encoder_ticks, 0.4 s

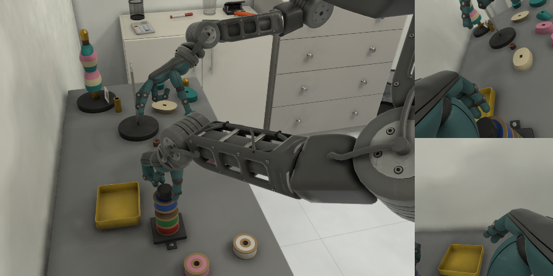R joints -36 13 -2 127 29 -41 28, 364 -158 207, 16 62 -77, 97 -25 0, 96, tips 15 -12 123, 23 106 124, 6 106 125, -10 40 66. L joints 42 40 -84 100 53 -36 -7, 411 45 135, 1 0 -100, -36 93 0, 46, tips 15 -16 124, 24 -77 125, 6 -77 125, -10 -40 66. Torso joints 577. Base. Camera 517 650 702, -26 -77 -58, -95 31 0
1644,2190,2021,3492,2380,1582,2368,96,15,-12,123,23,106,124,6,106,125,-10,40,66,2527,2505,1095,3186,2648,1643,1964,46,15,-16,124,24,-77,125,6,-77,125,-10,-40,66,577,0,0,2048

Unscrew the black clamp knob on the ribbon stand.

1644,2191,2022,3492,2381,1581,2368,96,15,-12,123,23,106,124,6,106,125,-10,40,66,2635,2435,1035,3038,3110,1516,1302,46,16,-16,124,24,-78,125,6,-77,125,-10,-41,65,577,0,0,2048
